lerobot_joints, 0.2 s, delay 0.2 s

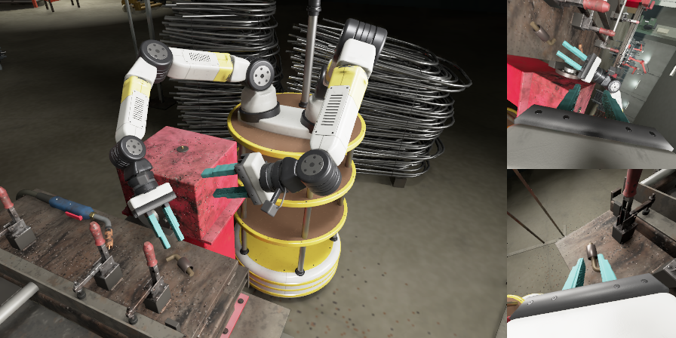R joints 37 66 49 79 -15 36 109, 770 -92 867, 29 63 -72, 91 -41 0, 30. L joints 11 48 6 76 57 76 154, 708 10 1045, 1 -93 -37, 11 -37 92, 50. Camera 1239 343 1517, -75 -33 -57, -40 92 0
{"right_j1.pos": 36.9, "right_j2.pos": 65.8, "right_j3.pos": 49.0, "right_j4.pos": 79.3, "right_j5.pos": -15.4, "right_j6.pos": 35.5, "right_j7.pos": 108.7, "right_grip.pos": 27, "left_j1.pos": 11.4, "left_j2.pos": 48.5, "left_j3.pos": 5.7, "left_j4.pos": 76.5, "left_j5.pos": 56.8, "left_j6.pos": 75.6, "left_j7.pos": 153.7, "left_grip.pos": 46}

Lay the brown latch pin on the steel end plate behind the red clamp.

{"right_j1.pos": 39.1, "right_j2.pos": 59.5, "right_j3.pos": 52.4, "right_j4.pos": 80.0, "right_j5.pos": -14.3, "right_j6.pos": 41.0, "right_j7.pos": 111.4, "right_grip.pos": 27, "left_j1.pos": 11.4, "left_j2.pos": 48.5, "left_j3.pos": 5.7, "left_j4.pos": 76.5, "left_j5.pos": 56.8, "left_j6.pos": 75.6, "left_j7.pos": 153.7, "left_grip.pos": 46}
